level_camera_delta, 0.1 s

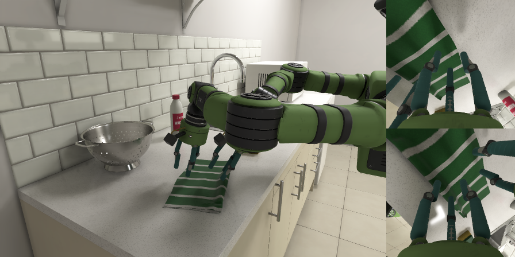R 74 337 672, -45 89 11, -86 -46 20, 44. L -28 340 698, -22 97 6, -95 -23 22, 44. Camera 383, -1 30 95, 100 2 0

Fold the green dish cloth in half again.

R497508498500503499500 L499508499499503499500
